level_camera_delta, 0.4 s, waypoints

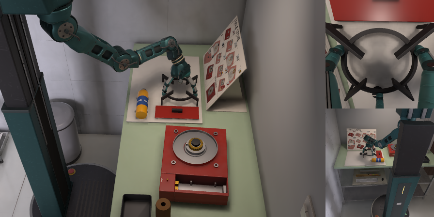R 88 1325 1491, -1 100 0, -85 0 53, 148, tips 0 -87 150, 74 43 151, -73 42 152. Base. Camera 1370, 0 70 71, 100 -1 0

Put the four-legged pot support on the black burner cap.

R507401450510501470492t500534506i451472504m549472504 B500500500
